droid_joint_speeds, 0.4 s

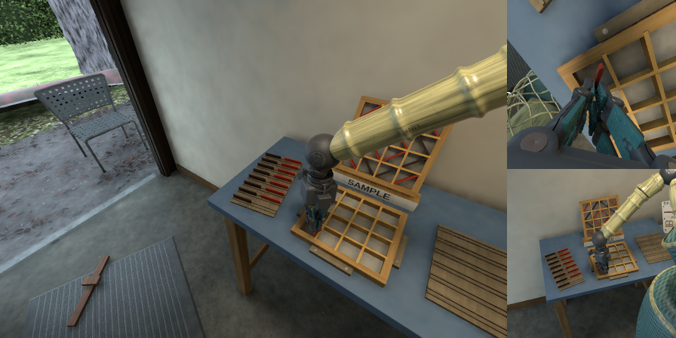R joints 136 25 37 124 121 53 51, 590 -143 67, -12 -3 -99, 26 -97 -1, 5. Torso joints 593. Base. Camera 172 -46 608, 76 13 -64, 14 -99 -4

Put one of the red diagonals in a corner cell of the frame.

[-0.01, -0.01, 0.01, -0.01, 0.01, 0.00, 0.00, 1.00, 0.000, 0.000, 0.000, 0.000]
